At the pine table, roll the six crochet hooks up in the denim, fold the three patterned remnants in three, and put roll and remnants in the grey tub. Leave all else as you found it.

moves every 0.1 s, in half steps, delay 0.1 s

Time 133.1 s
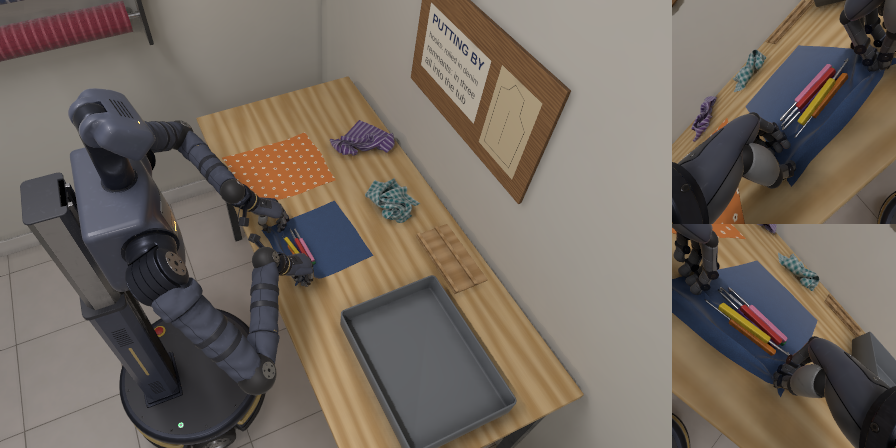C552 R472847467499600499582502558000t516542626i522552626m507549626r488547622l472549610e453803372 L450847513500600500402500479021t515470624i521435625m504433625r487435621l473433609e373798571

L503502501t501482495i500508498m500503499r500503500l500502500
Lt502478491i500511496m500506498l500502500
L504502500t502486495i500508498m500505499r500503500l500503500
L503500501t500498500i500502500m500502500
Lt500502502i500501500l500502500
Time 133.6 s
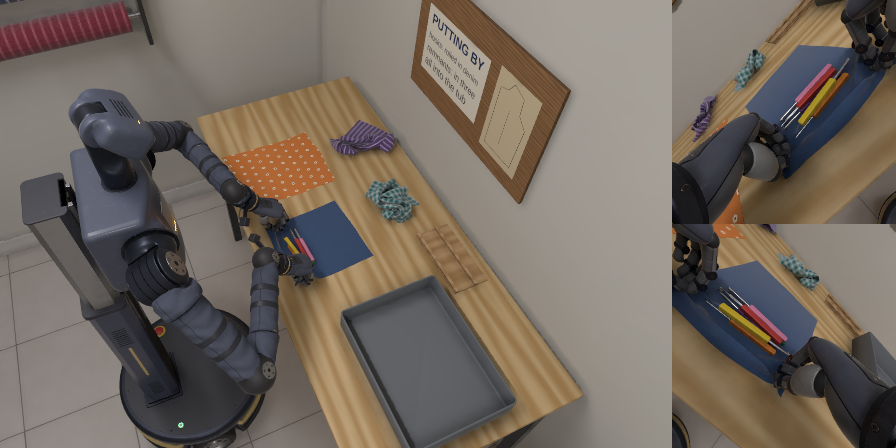C552 R472847467499600499582502558000t516542626i522552626m507549626r488547622l472549610e453803372 L450847513500600500402500479000t516452619i521442623m504438623r487439621l472437609e374798571

Lt500504502i500501500r500502500l500502500
Lt500505502i500500501m500499501r500502500l500502500
Lt500506502i500499501l500502500
Lt499505502r500501500
Lt499504501i500499500r500501500l500501500
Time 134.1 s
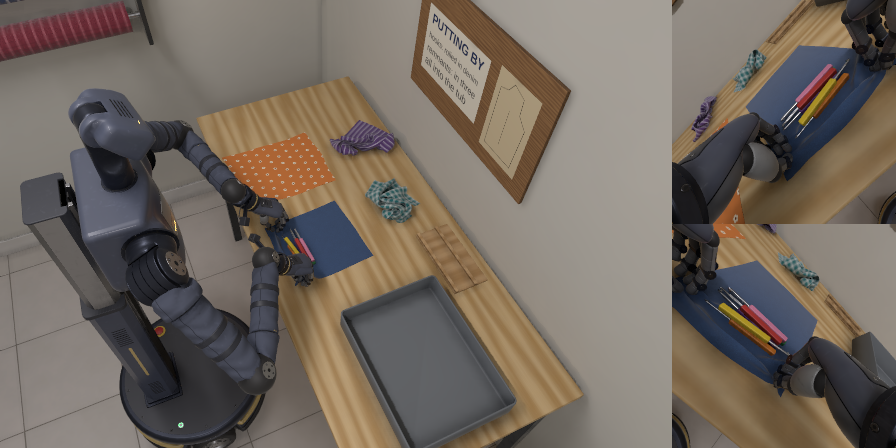C552 R472847467499600499582502558000t516542626i522552626m507549626r488547622l472549610e453803372 L450847514500600500402500479004t516459622i521441624m504437624r487441621l472440609e373798571

Lt500503501i500499500
L503498501t500503501i500498501m500499501r500499500l500499500
R502506499 L503494501t500508501i500494501m500496501r500494501l500494500
R502504499 L500490500t500513501i500491500m500494500r500490500l500491500
R500500500 L496492500499500503500t500513501i500491500m500494500r500490500l500490500
R500498500 L495496498500500504500r500493500l500493500
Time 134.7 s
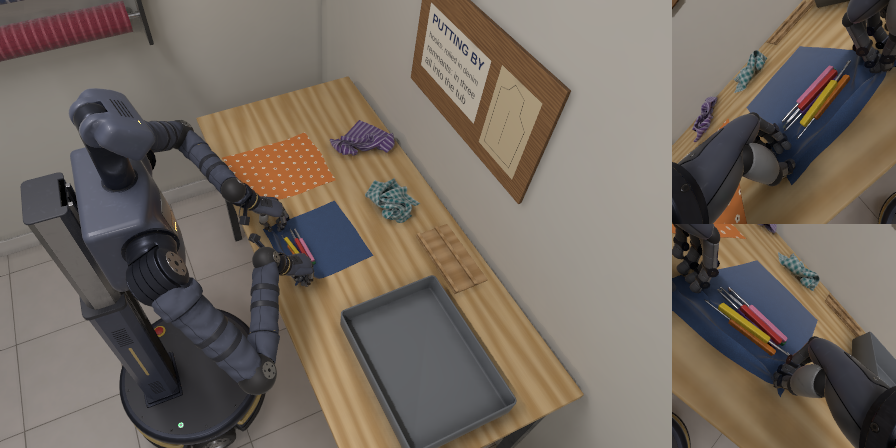C552 R472847467499600499582502558000t516542626i522552626m507549626r488547622l472549610e453803372 L450846514500600500402500479019t515469624i521435625m504434625r487436622l472435609e374798571

R500496500e508494499 L492498497l500496500
R500492500 L492498497t500501500
R500492500 L492500497
R500492500 L493500499
R500494500 L495502498
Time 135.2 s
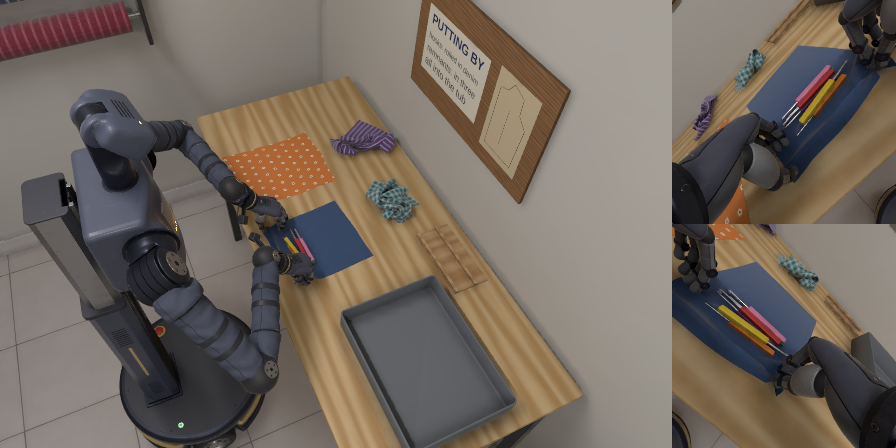C552 R472846467498600499582502558000t517542626i522552626m507549626r488547622l472549610e455802372 L448845513498600500402498479032t515477625i521429625m504430625r487429622l472428609e373798571

R500494500 L497502499
R500492500
R500492500 L500502500
R500494500 L500508500
L500510500
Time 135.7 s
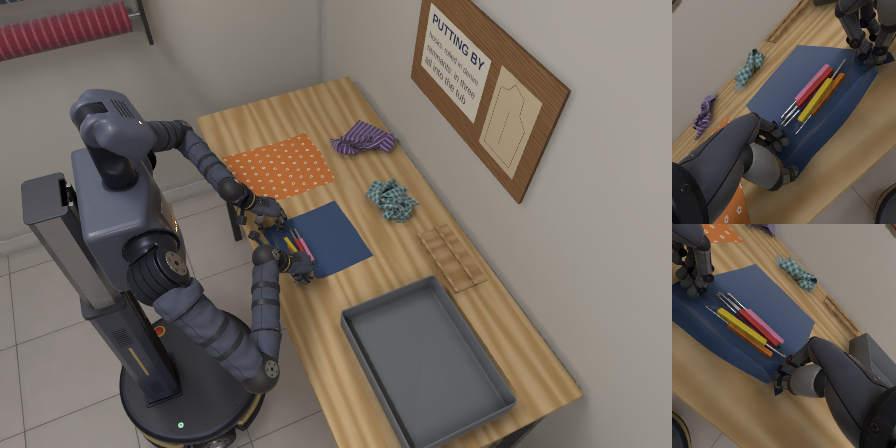C552 R472844467498600499582502558000t517542626i522552626m507549626r488547622l472549610e455802372 L448845513498600500402498479032t515477625i521429625m504430625r487429622l472428609e373798571

L500510500
R500500500 L500508500
L497508499
hold
hold
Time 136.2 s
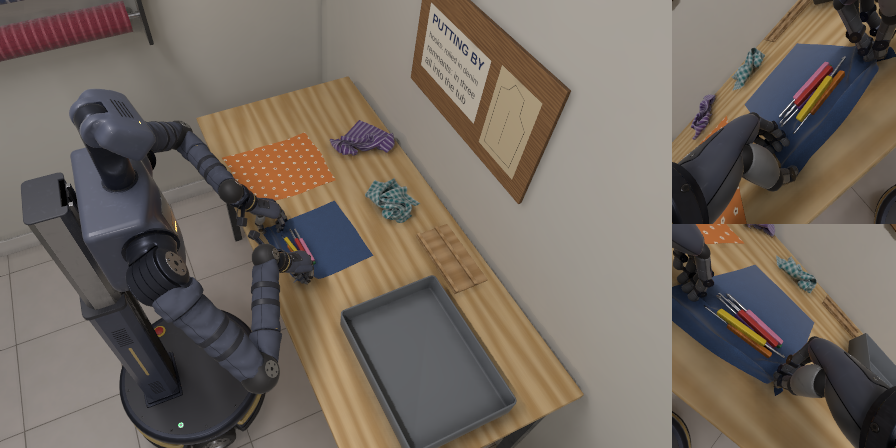C552 R472843467498600499582502558000t517542626i522552626m507549626r488547622l472549610e455802373 L448847513499600500402499479032t515477625i521430625m504430625r487429622l472428609e372798571

hold
L498508501m500499501
hold
hold
Lm500498501
Li501500501
hold
hold
hold
Li500499500
hold
hold
hold
Lm500498500
Li500499500
hold
Lm500498501
hold
hold
hold
Li500499501
hold
Lm500499501
hold
hold
hold
hold
hold
Li501498500
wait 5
Li500498500
hold
hold
Lm500500501
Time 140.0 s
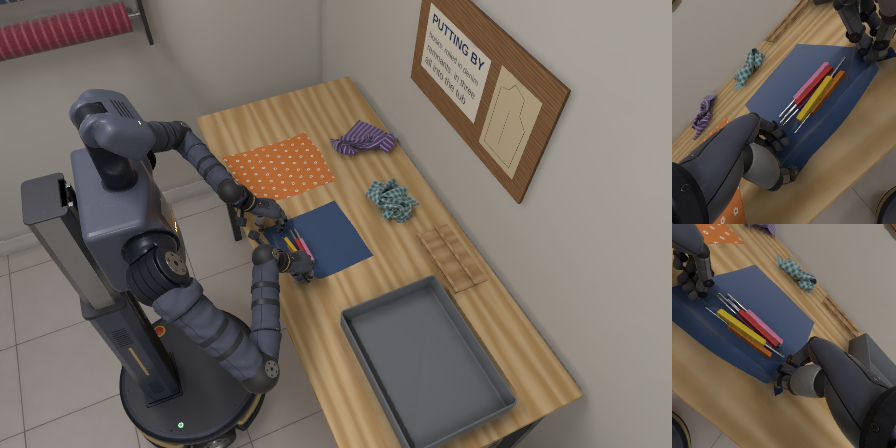C552 R472843467498600499582502558000t517542626i522552626m507549626r488547622l472549610e455802373 L448847513499600500402499479032t515477625i521429625m504430625r487429622l472428609e372798571

hold
hold
Li499499501
Li499500501
hold
L498508501499500503500
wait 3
Lt500499500i500502500m500501501r500501500l500501500
Lt500495500i500507500m500505500r500506500l500505500
L501508502t500495500m500506500
L501508502t500495500i500507500m500506500r500506500l500505500
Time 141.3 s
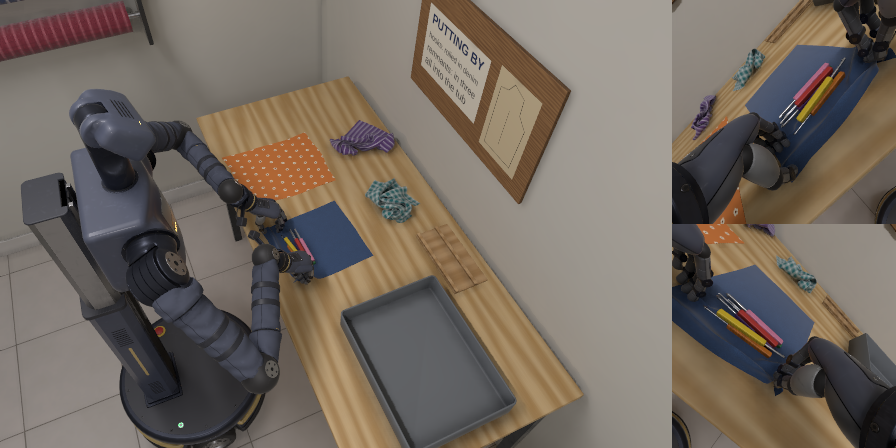C552 R472843467498600499582502558000t517542626i522552626m507549626r488547622l472549610e455802373 L448847513499600500402499479026t515474625i521433626m504433626r487433622l472431609e372798571

L501508502t500495500i500507500m500506500r500506500l500505500
L502508504t500496500i500507500m500506500r500506500l500505500
L502508504t500496500i500508500m500506500r500506500l500505500e506494504
L501508502t500495500i500508499m500506500r500506500l501505500
L501508502t500495500i500508499m500506500r500506500l501505500
